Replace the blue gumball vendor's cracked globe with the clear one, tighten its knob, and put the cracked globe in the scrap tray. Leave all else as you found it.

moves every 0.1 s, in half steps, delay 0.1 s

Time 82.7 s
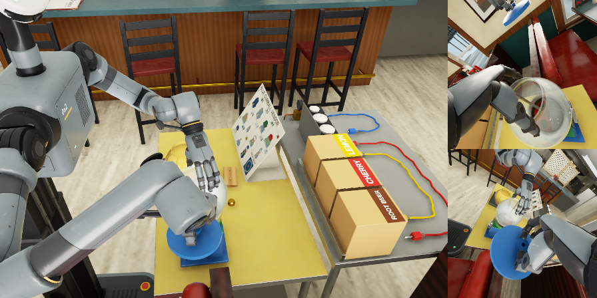C539 R486652368500600500520500598014t517525608i526566609m506545564r486543556e404633321 L481681440500600495453504588096t517517620i529391622m506391623r482397622e424667532

Lt500507496i501492495m500492495r499489495
Lt500505497i501495497r499490495
Lr499493496
L498496500r500496498
L498478500
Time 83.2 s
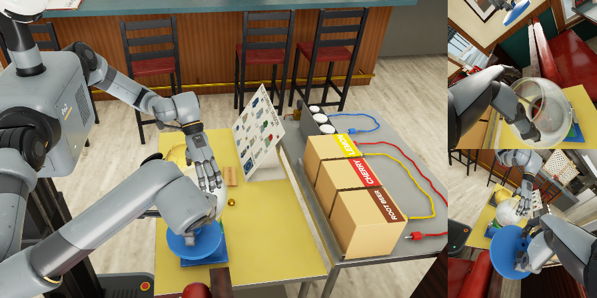C539 R486652368500600500520500598015t518524608i526566609m506545564r486543556e404633321 L481681440500600495453504588096t517523617i530384618m506382618r481385616e424667532

L498458500
L498436500
L500422502
L500428500
L498446500
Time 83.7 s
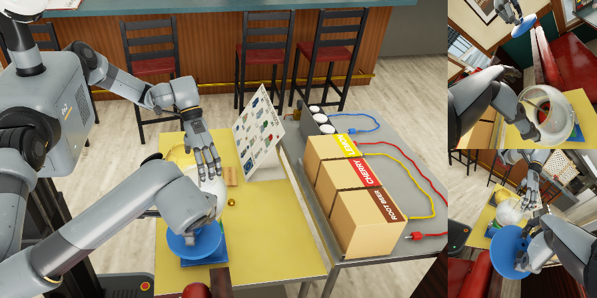C539 R486652368500600500520500598015t518524608i526566609m506545564r486543556e404633321 L481666440500600495453504588096t517523616i530384618m506382618r481383616e429664531

L500470500
L500490502
hold
hold
L510502517497496494500
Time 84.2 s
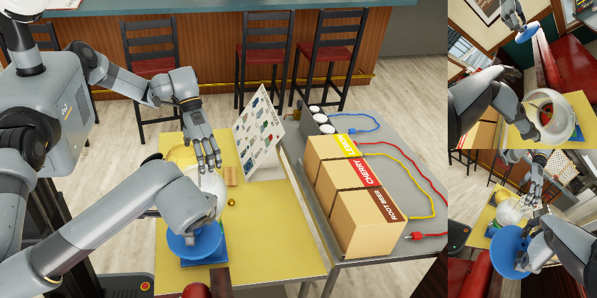C539 R486652368500600500520500598015t518524608i526566609m506545564r486543556e404633321 L481661440500600495453504588096t517523616i530384618m506382618r481383616e433661530

Rt503521492 L522506535496490487500
L533514555493486479500e449522534
L538524565491482475500
L539538572489480472500
L539550572489480474500
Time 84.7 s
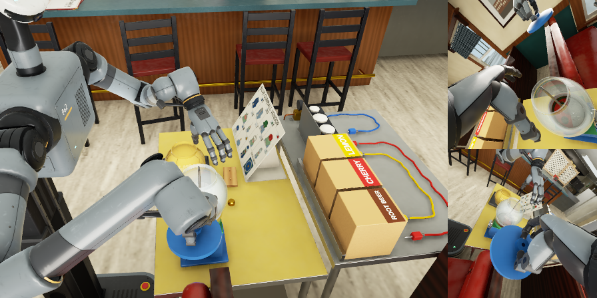C539 R486652368500600500520500598015t517524608i526566609m506545564r486543556e404633321 L489665452517598490444518581096t517523616i530384618m506382618r481383616e423665537

L536564567491482479500
L532574561492484483500
L527582554494486487500
R499500504 L524586551497490492500
R499500524500498500500 L520590547498492498500
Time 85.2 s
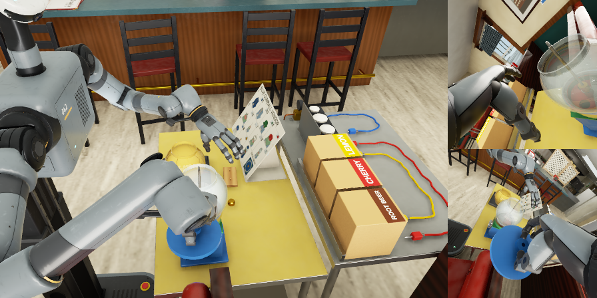C539 R486652368500600500520500598015t517524608i526566609m506545564r486543556e404633321 L498684469534593486437533570096t517523616i530384618m506382618r481383616e401672543

R498502548 L518592545501494504500
R498502574500496500500 L517594542503498510500
R498500593500494498500 L517592541506500513500
R499494603500494498500 L519592541508502517500
R497492602500496500500 L517592541509504521500e534490500
